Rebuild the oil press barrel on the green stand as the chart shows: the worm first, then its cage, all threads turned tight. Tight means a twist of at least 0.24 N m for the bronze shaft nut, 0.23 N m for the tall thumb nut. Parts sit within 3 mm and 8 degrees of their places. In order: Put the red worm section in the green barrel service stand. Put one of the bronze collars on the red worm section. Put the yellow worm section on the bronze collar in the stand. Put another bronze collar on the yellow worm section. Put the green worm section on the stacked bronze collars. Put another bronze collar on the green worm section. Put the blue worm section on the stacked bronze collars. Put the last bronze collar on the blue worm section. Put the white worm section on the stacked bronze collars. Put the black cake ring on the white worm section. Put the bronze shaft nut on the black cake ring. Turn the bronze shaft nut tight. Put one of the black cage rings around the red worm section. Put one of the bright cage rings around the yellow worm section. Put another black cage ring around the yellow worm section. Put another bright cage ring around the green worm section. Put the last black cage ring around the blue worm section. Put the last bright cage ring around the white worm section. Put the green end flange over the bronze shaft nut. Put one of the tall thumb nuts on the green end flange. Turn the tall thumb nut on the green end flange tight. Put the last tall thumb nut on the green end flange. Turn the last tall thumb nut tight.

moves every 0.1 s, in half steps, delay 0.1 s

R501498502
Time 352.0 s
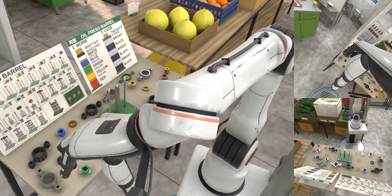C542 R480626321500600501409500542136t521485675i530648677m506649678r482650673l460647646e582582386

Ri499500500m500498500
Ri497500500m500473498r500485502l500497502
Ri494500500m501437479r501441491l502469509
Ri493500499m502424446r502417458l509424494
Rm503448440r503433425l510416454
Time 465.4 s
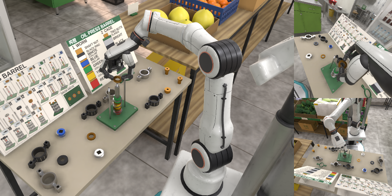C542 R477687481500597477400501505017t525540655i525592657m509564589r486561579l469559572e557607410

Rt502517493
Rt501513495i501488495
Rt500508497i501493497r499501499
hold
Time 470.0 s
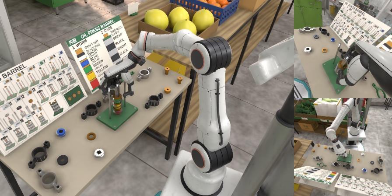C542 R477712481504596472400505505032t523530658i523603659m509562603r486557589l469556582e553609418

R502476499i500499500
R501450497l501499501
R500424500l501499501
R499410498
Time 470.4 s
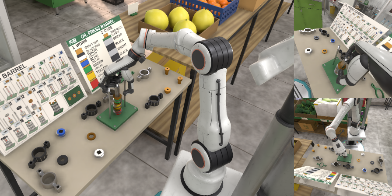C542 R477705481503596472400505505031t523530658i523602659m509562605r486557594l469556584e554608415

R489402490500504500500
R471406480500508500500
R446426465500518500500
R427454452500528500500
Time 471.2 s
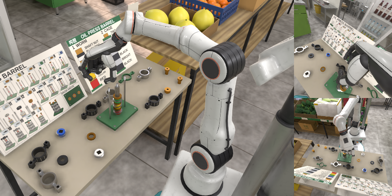C542 R453682468496596473406505532031t523530658i523602659m509562605r486557594l470555585e557605402

R421556449503534503500
R427562452504534505500
R433562456504532505500
R439558460504530505500
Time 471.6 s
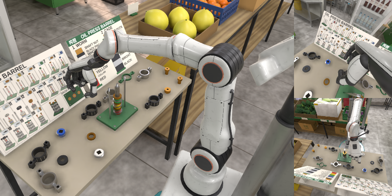C542 R436694458489597477416504555031t523530658i523602659m509562605r486557594l470555585e554606400

R446556464503528503500
R452556467503524503500
R458556471503522503500
R464560475503524503500
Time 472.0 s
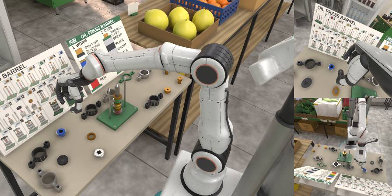C542 R424706451484597481429502570031t523530658i523602659m509562605r486557594l470555585e547607401

R470566479503524501500
R476570482503522501500
R483574486503522503500
R489576490503524503500
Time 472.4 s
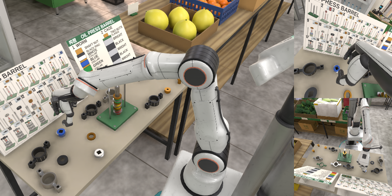C542 R417720447481597485442501581031t523530658i523602659m509562605r486557594l470555585e538610402

R496566495503516501500
R500550500
R503530501
R504514500
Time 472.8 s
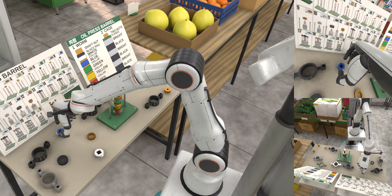C542 R416733446480597488449500586031t523530658i523602659m509562605r486557594l470555585e531612403

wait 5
R503498501
hold
hold
R501514506500502500500
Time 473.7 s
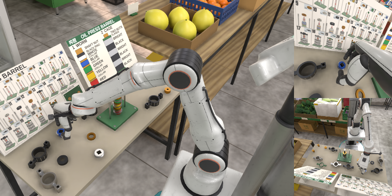C542 R416734446479597488449500586031t523530658i523602659m509562605r486557594l470555585e531613403

R498530510
R499536507
R500526504
R503514501
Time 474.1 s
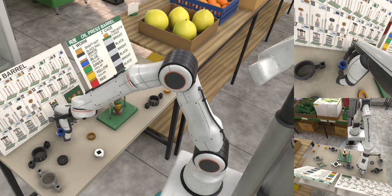C542 R415740448480597488450500586031t523530658i523602659m509562605r486557594l470555585e527615404

hold
hold
Rt499500500
Rt500503497i501498497
Rt501505497i501496497
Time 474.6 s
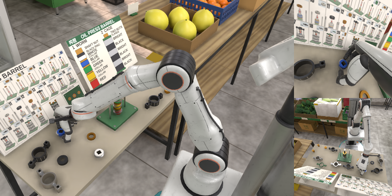C542 R415741448479597488450500587030t523531657i523602659m509562605r486557594l470555585e526615404

Ri501496498
Ri500495500
Rt499497501i500496500
Rt500501500i500501500
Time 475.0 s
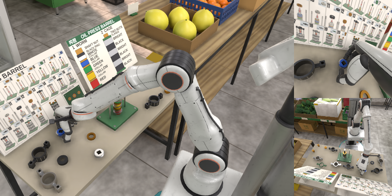C542 R415741448479597488450500587024t524534655i524596656m509562605r486557594l470555585e526615404

Rt501509498i501496498m500500498r500501498l500501498
Rt502515496i502489496m500499495r500500496l501501496
Rt501517495i502485494r500500496
Rm500500495r500500496l501501496
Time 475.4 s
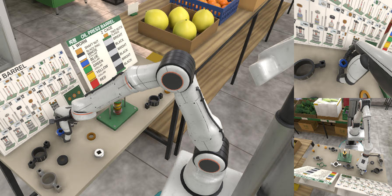C542 R415742448479597488450500587020t524538654i524596656m509561601r486557590l470556581e526615404

R503494501t501516495i502484494m500500495r500500496l501501497
R503480501i503484494m500500496r500501496l501501497
R503462501m500500496r500501496l500501497
R500440500498494501500m500500496r500501496l500501497
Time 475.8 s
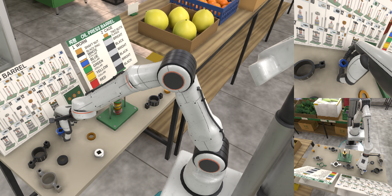C542 R416739448479597488450500587019t523538655i524596656m509561596r486557586l470558577e527615404

R502428499500488500500m500500496r500501496l500501497
R503420501500482500500m500501497r500501496l500501497
R502418499499478498500
R501416502497476499500m500502498r499502498
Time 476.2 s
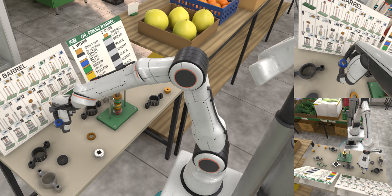C542 R416724448480597486442500581020t523538655i524596656m509562591r486558581l469559573e535611403

R504416505498474501500
R507412506498474501500
R524422513498474501500
R542436524500474500500
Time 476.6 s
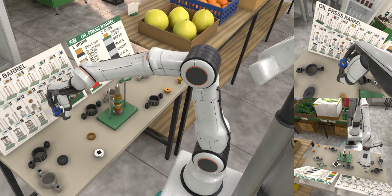C542 R418704449484597483426500567021t523538655i524596656m509564589r486560580l469559573e545608402

R560448534498474501500
R570458540497472499500
R578466545497472499500
R584470547498470501500
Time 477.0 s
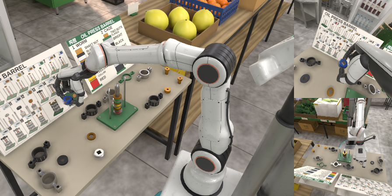C542 R432696457488597480414500551021t523538655i524596656m509564589r486560580l469559573e553606401

R588466552498468501500
R592466556499466498500
R594466555499468498500
R593470554497468497500
